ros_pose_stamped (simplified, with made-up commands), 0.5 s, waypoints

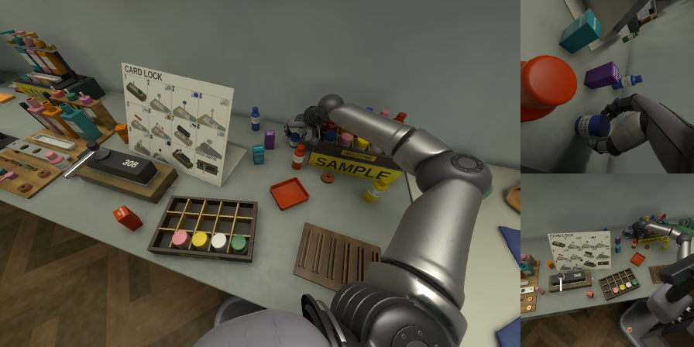R 613 -265 50, 21 -21 -95, 72 70 0, 36, tips 12 14 104, 20 63 105, 5 63 106, -8 34 55. Base. Head -13 52. Camera 125 -19 492, 60 -13 -78, -22 -98 0
pose: {position: {x: 0.6132, y: -0.2648, z: 0.0498}, orientation: {x: 0.385, y: 0.911, z: -0.059, w: 0.138}}
gripper: {position: 0.0362}
thumb: {thumb_x: 0.0124, thumb_y: 0.0143, thumb_z: 0.1044}
index: {index_x: 0.0198, index_y: 0.0632, index_z: 0.1054}
middle: {middle_x: 0.0052, middle_y: 0.0629, middle_z: 0.1056}
ring: {ring_x: -0.0082, ring_y: 0.0336, ring_z: 0.0552}
base: {forward: 0.0000, left: 0.0000, turn_left: 0.000}
head: {pan: -0.220, tilt: 0.901}

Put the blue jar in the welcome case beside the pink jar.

pose: {position: {x: 0.6129, y: -0.2643, z: 0.0498}, orientation: {x: 0.385, y: 0.911, z: -0.059, w: 0.138}}
gripper: {position: 0.0148}
thumb: {thumb_x: 0.0138, thumb_y: 0.0303, thumb_z: 0.1017}
index: {index_x: 0.0190, index_y: 0.0540, index_z: 0.1041}
middle: {middle_x: 0.0052, middle_y: 0.0524, middle_z: 0.1035}
ring: {ring_x: -0.0082, ring_y: 0.0336, ring_z: 0.0532}
base: {forward: -0.0001, left: 0.0003, turn_left: 0.000}
